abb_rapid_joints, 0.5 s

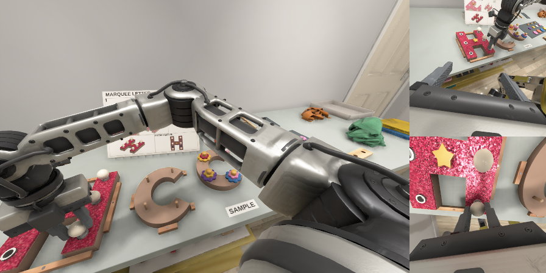R joints 99 7 -99 87 -80 83 87, 419 38 66, 0 0 -100, -14 -99 0, 31. L joints 5 58 40 117 -67 97 -30, 348 326 221, 41 -72 -56, -87 -50 0, 110. Torso joints 288. Base. Head -44 32. Camera 104 -62 404, 61 -59 -52, -70 -72 0
T_ROB_R: MoveAbsJ [99.3,6.9,-98.8,86.9,-80.2,83.2,86.9], vmax, fine, tool0;
T_ROB_R: g_MoveTo 31.2;
T_ROB_L: MoveAbsJ [4.9,57.6,40.3,117.2,-66.6,97.4,-29.8], vmax, fine, tool0;
T_ROB_L: g_MoveTo 110.0;
Set_torso [288.5];
Set_base [0.0,0.0,0.0];
Set_head [-44.1,31.5];

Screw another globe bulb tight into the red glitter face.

T_ROB_R: MoveAbsJ [101.1,6.7,-101.0,87.0,-78.2,81.2,139.0], vmax, fine, tool0;
T_ROB_R: g_MoveTo 28.8;
Set_head [-44.2,31.5];
